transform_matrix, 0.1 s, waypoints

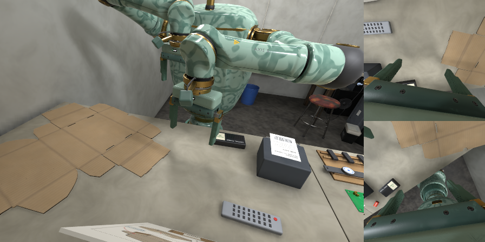R 348 33 193, 0 0 -100, 0 -100 0, 110. L 501 198 136, 0 -1 -100, 3 -100 1, 110. Base. Camera 851 388 414, -71 -46 -53, -57 82 6
right matrix: 1.000 0.000 0.000 0.348 0.000 -1.000 -0.001 0.033 0.000 0.001 -1.000 0.193; gripper: 0.110
left matrix: 0.999 0.033 -0.001 0.501 0.033 -0.999 -0.009 0.198 -0.001 0.009 -1.000 0.136; gripper: 0.110
base: 0.000 0.000 0.000

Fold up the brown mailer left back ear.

right matrix: 1.000 0.000 0.001 0.347 0.000 -1.000 0.000 0.033 0.001 0.000 -1.000 0.193
left matrix: 0.999 0.033 0.000 0.501 0.033 -0.999 -0.008 0.197 -0.001 0.008 -1.000 0.136
base: 0.008 0.005 0.001
